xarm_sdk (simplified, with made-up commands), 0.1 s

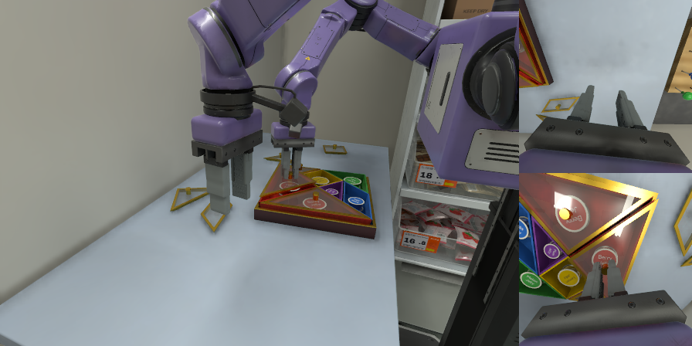R 410 34 69, 0 0 -100, 88 47 0, 13. L 420 340 153, 0 0 -100, 18 98 0, 41. Base. Camera 250 675 355, 32 -86 -40, -93 -36 1
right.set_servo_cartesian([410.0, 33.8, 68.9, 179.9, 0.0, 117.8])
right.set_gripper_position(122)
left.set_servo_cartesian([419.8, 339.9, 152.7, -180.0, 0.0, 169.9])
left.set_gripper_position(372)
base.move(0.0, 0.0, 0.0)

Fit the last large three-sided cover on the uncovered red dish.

right.set_servo_cartesian([410.1, 34.0, 60.0, 179.9, 0.1, 117.8])
right.set_gripper_position(4)
left.set_servo_cartesian([419.9, 340.0, 152.6, -180.0, 0.0, 169.9])
base.move(-0.2, 0.0, 0.0)
